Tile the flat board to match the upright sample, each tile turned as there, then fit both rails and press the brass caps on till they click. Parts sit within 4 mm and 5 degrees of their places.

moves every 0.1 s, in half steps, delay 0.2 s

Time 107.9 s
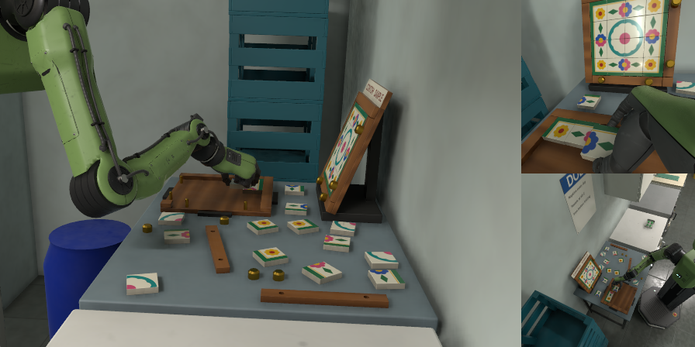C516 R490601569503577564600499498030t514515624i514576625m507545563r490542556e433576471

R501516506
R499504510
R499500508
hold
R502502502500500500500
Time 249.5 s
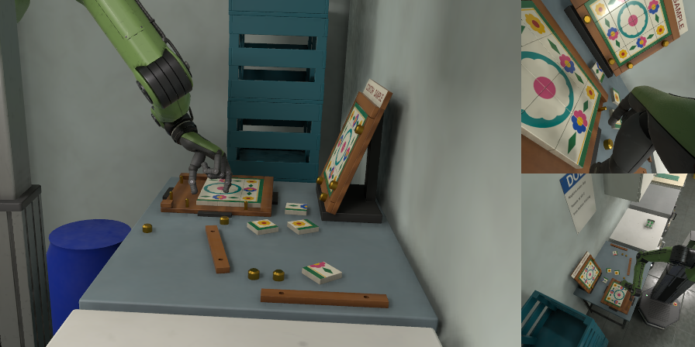C516 R473600550504588453598487483041t515508624i514585625m506544574r490540566e453532510

B500500425
B500500421
B500500420
B500500422
B500500427
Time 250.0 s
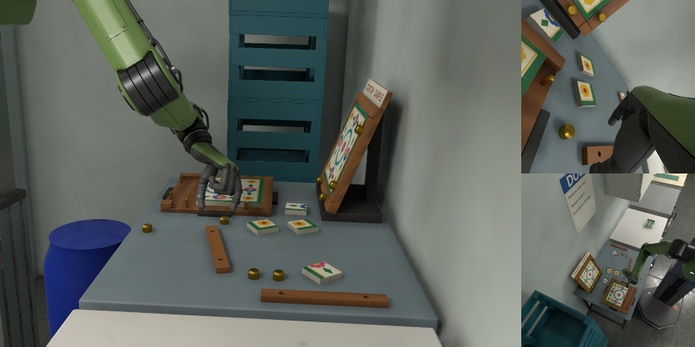C516 R479600520491588453590487459041t515508624i514585625m506544574r490540566e451532488

B500500435
B500500445
B500500457
B500500470
B500500485
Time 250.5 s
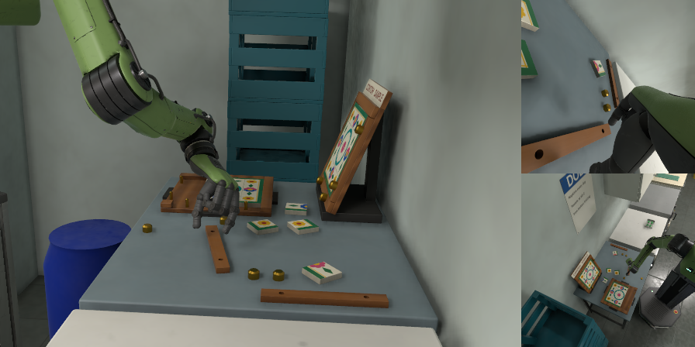C516 R478600492481588457578487439041t515508624i514585625m506544574r490540566e442532466

R502498502
hold
hold
R500500500
hold
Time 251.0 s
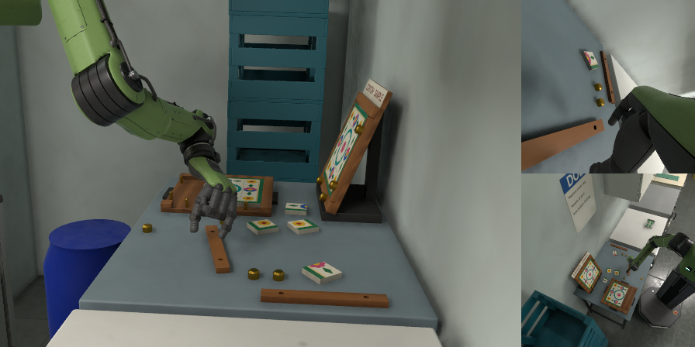C516 R478600488479588458576487436041t515508624i514585625m506544574r490540566e440532462

hold
R522498518502504494500
R546496538506508490500
R568494555510512484500
R578494563512516482500
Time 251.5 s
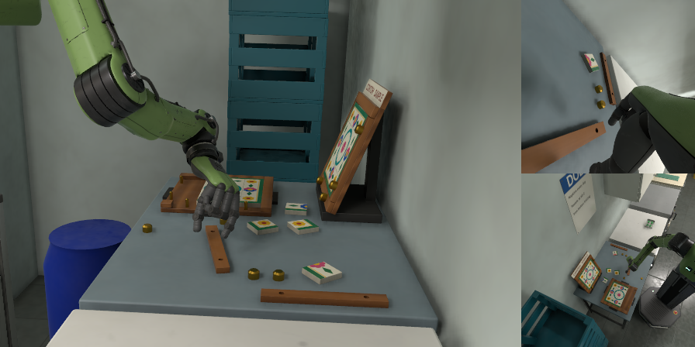C516 R480600490480589459574486435041t515508624i514585625m506544574r490540566e441532463

R585494565514518482500
R586494563516518482500
R586496561518518482500
R588496561520518482500
R588500561522520482500
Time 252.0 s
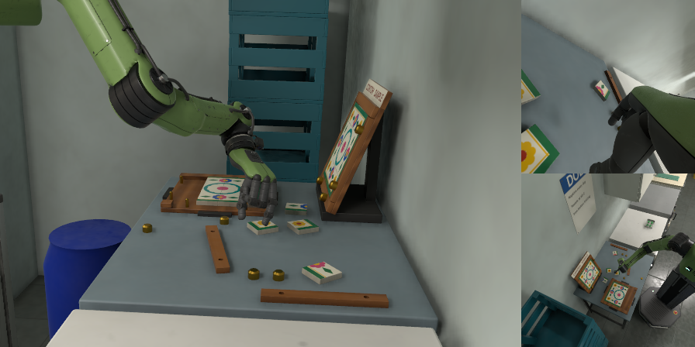C516 R501599506489595472562484423041t515508624i514585625m506544574r490540566e450536479

R586500557522520482500
R576502551522520484500
R564502541520516486500
R538500524512510490500
hold
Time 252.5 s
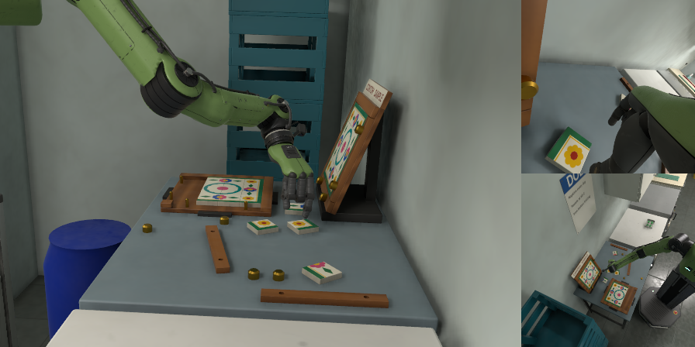C516 R523600522500600491545492411041t515508624i514585625m506544574r490540566e459534497

hold
R498500498
R498504502500498500500
R498518510504498502500
R498532516506496504500
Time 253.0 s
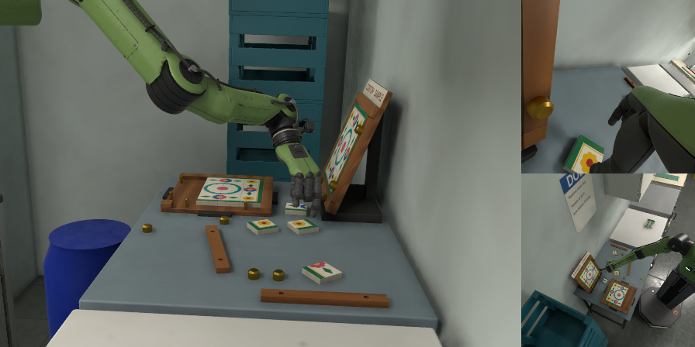C516 R527600523502600495542494410041t515508624i514585625m506544574r490540566e461533501

R498540514508496504500
R498542508508498502500
R500534502
R500522500504500500500
R500510502
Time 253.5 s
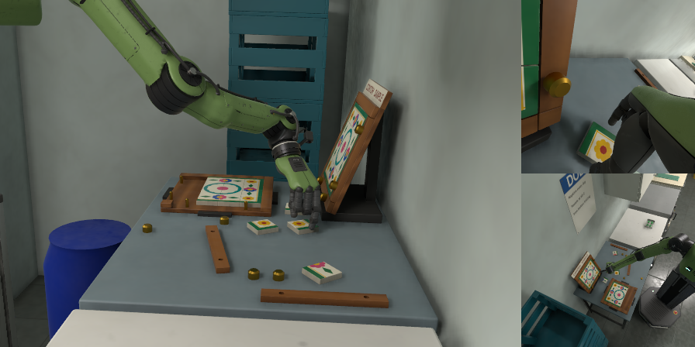C516 R526608526500600500545500410041t515508624i514585625m506544574r490540566e460534505

hold
R500500502500500500500
R500500500
hold
hold
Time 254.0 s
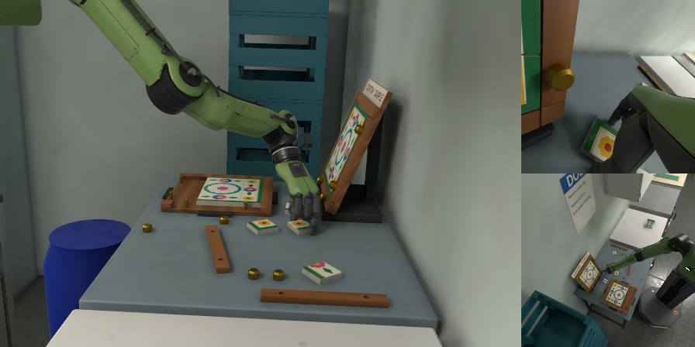C516 R526610526500600501545501410041t515508624i514585625m506544574r490540566e459534507

hold
Rt500505500i501494500
hold
Rt500505500
Rt500504500i500495500
Rt500504500i500495500
Ri499500500
Rt500506500i500494500m500500499r500500499
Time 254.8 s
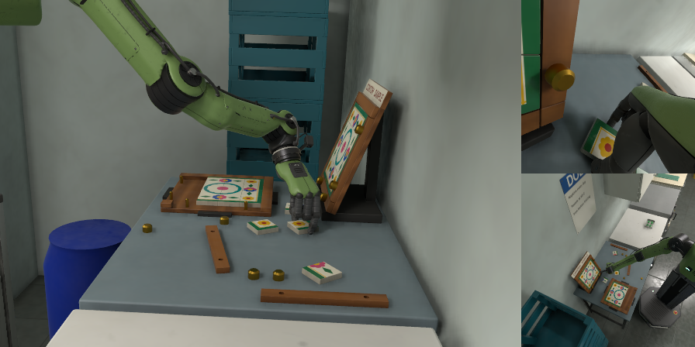C516 R526610526500600501545501410032t515514624i515579625m506544574r490540566e460534507

Rt501515498i502485498m500500497r500500497
Rt501521497i502478496
Rt501520496m500500497r500500497
R500498500t501523496i502477495m500500497r500500497
R500492502498502500500m500500497r500500497
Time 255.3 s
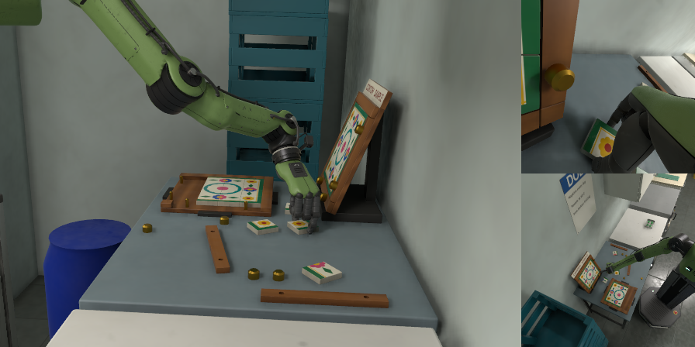C516 R526610526500600501545501410030t515516624i515577625m506544572r490540564e460534507

R500482502m500500497r500500497
R500472502496500498500
R500466500496500498500m500500497r500501497
R500460500496500498500
R498466500496496498500m500500497r500501498
